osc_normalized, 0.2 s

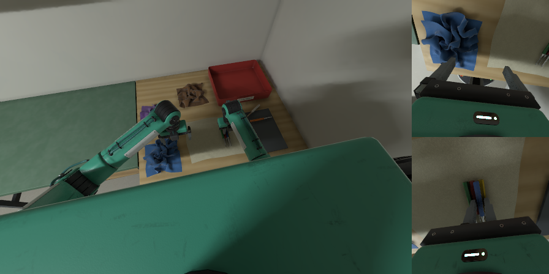R 536 -228 26, 0 0 -100, 0 -100 0, 18. L 478 46 150, -1 0 -100, 0 -100 0, 110. Base. Head -12 62. Camera 117 -14 832, 45 -10 -89, -21 -98 0

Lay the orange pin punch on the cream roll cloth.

[-0.001, -0.005, -0.006, 0.000, 0.000, 0.000, 0.67, 0.000, 0.000, 0.000, 0.000, 0.000, 0.000, -1.00, 0.000, 0.000, 0.000, 0.000, 0.000]
